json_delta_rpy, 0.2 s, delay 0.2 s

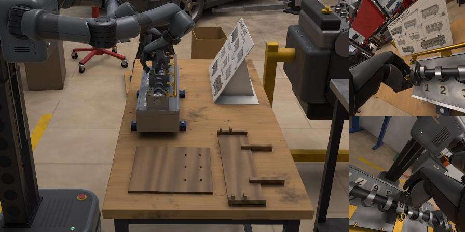R 521 -62 187, -7 1 -100, -98 17 7, 20, tips 17 29 123, 25 65 125, 6 65 125, -13 40 67. L 518 144 188, 5 4 -100, -82 -57 -7, 20, tips 17 -29 124, 25 -65 124, 6 -65 125, -13 -40 66. Base. Camera 618 -1826 865, 0 89 -45, 100 1 0

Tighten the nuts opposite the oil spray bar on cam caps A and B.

{"right": {"position": {"x": -0.2, "y": 0.0, "z": 0.7}, "rotation": {"roll": -0.1, "pitch": 0.0, "yaw": -1.3}, "grip": 0.06, "thumb": {"thumb_x": 0.0, "thumb_y": 2.6, "thumb_z": 0.0}, "index": {"index_x": 0.6, "index_y": -2.1, "index_z": -0.8}, "middle": {"middle_x": 0.0, "middle_y": -3.5, "middle_z": -0.9}}, "left": {"rotation": {"roll": 0.0, "pitch": 0.0, "yaw": -1.4}, "grip": 0.06, "thumb": {"thumb_x": 0.0, "thumb_y": -3.3, "thumb_z": 0.0}, "index": {"index_x": -0.3, "index_y": 2.7, "index_z": 0.1}, "middle": {"middle_x": 0.0, "middle_y": 3.6, "middle_z": 0.1}}}
